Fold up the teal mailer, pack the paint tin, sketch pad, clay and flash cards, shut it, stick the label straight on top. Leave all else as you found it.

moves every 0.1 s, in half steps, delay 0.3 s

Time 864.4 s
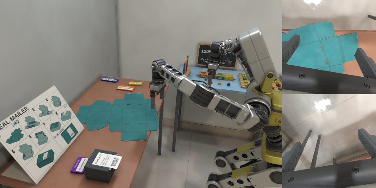C528 R611647573500600500454500411110e662604623 L524656521500600500454500411110e566612462

hold
R500494500 L500494500
R500480500e500482500 L500480500e500482500
R500464500e500464500 L500464500e500464500
R500452500e500454500 L500452500e500454500
R500450500e501454498 L500450500e501454503
R500454500e501456498 L500454500e501456503
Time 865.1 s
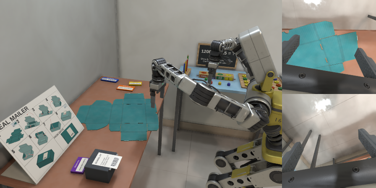C528 R611643573500600500454500411110e662601623 L524651520500600500454500411110e566608463

R500464500e500460500 L500464500e500462500
R500478500e498470504 L500478500e497470497
L500494500
hold
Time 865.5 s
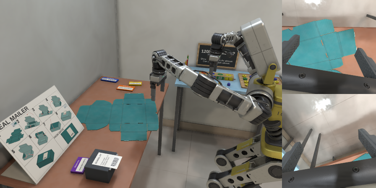C528 R611633573500600500454500411110e662591623 L524642521500600500454500411110e566599463

hold
hold
hold
B501500496
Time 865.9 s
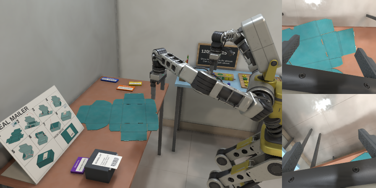C528 R611632573500600500454500411110e662590623 L524641520500600500454500411110e566597462

B503500485
B505500470
L500500504 B508500454
B511499442
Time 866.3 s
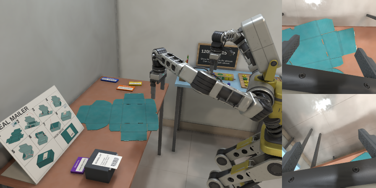C528 R612632574500600500452500412110e663589623 L524641523500600500452500412110e564597464

R501502503 B512499434
B513499430
B513499429
B512499433
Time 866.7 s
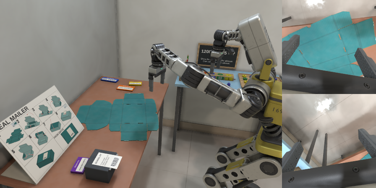C528 R619632585500600500439500421110e678590625 L525641549500600500439500421110e555597484

B510500441
R501498498 B508500453
B506500467
B503500483
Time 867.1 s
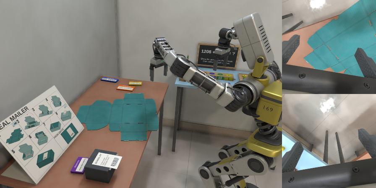C528 R631632596500600500424500435110e697590624 L531641580500600500424500435110e548597510

R498500499 L499500497 B505500495
B514500500
B528500501
B542500500
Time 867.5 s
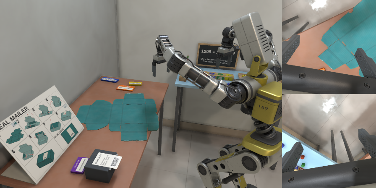C528 R635632599500600500420500440110e702590623 L534641589500600500420500440110e546597519

B553500499
B559500499
B562500499
B561500499
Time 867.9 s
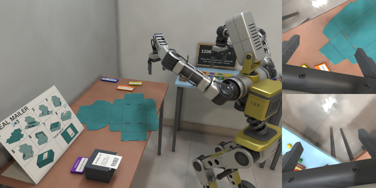C528 R625632612500600500420500440110e692590636 L524641602500600500420500440110e536597532

B557500499
B549500500
L501498498 B538500500
B524500500
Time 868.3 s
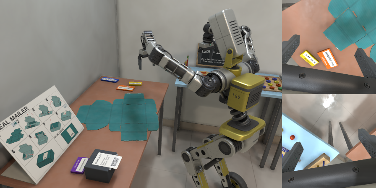C528 R609632633500600500420500440110e677590657 L509641624500600500420500440110e521597553

B510500500
R502498496 B502500504
B500500514
B502500526
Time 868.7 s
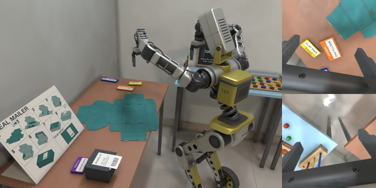C528 R602632643500600500420500440110e669590666 L501641633500600500420500440110e514597563

L498502499 B503500536
L499500497 B505500546
R498500499 B506500555
L498500499 B507500563
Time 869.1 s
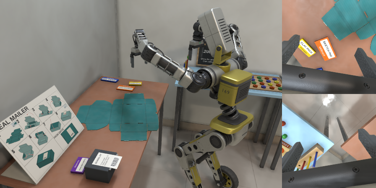C528 R596632641500600500424500434110e662590669 L497641624500600500424500435110e514597555

B507500569
L499500497 B507501574
B507501578
B508501580
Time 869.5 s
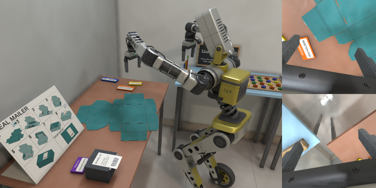C528 R580632636500600500438500422110e639589675 L485641601500600500437500422110e515597536

B508500580
B507500578
B507500575
B507501571
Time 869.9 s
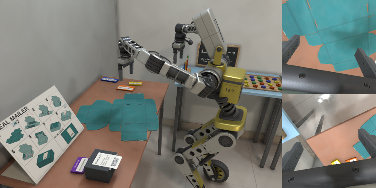C528 R561632625500600500458500409110e610589677 L477641569500600500458500409110e521597512

B506501566
B505500559
B505500550
L501500503 B504500540
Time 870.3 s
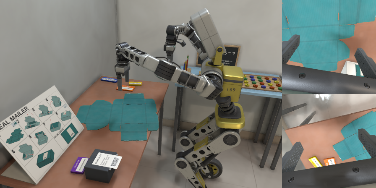C528 R547632611500600500478500402110e583589673 L477641539500600500478500402110e532597493

L499500502 B503500530
R502500501 L499500502 B502500519
B501500508
R501500503 L498500504
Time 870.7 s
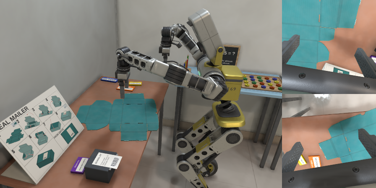C528 R540632602500600500491500400110e568589668 L480641521500600500491500400110e540597483

hold
hold
hold
R467528506500500500460 L492536494500500500460
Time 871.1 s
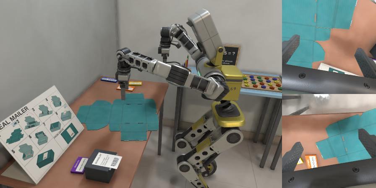C528 R540632602500600500492500400110e567590668 L480641520500600500492500400110e541597482

R435556512500500500460 L483572489500498500460
R419570512500498500460 L476592486500496500460
R419568512499498502460e470532494 L477588486500494500500
R421566513500496504460e473528491 L480584485500494500500
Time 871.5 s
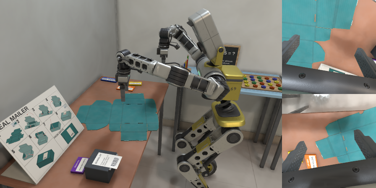C528 R533638603500600500492500400070e564593668 L479648519500600500492500400110e540601481

R421566513500496504470 L480586485500492500460e487532501
R421566513500496504500 L479588487500492500460
R421566513500496504500 L479586487499494502460
R421566513500494504500 L479586487499494502468
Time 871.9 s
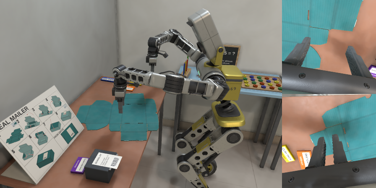C528 R516652606499600500495500400000e557600666 L474667516500600500497500400061e537609480

R421566513500494506500 L477586486500494500500
R421566513500496506500 L479586487e484544517
R421566513500496504500 L481582488e486542518
R422566511500494504500 L488564493e493534512
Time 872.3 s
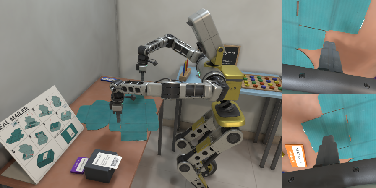C528 R499667609496600500499500400000e550608662 L469686513500600500502500400000e533618482

R421568513500496504500 L494544498e498524506
R421566513500498504500 L500520500
R421564513 L500508500
R425562510
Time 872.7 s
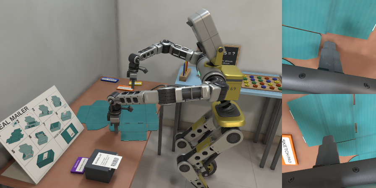C528 R483681612493600500502500400000e544617655 L467700511500600500502500400000e531626485

R429558510
R450550505
R478542502
R494528500
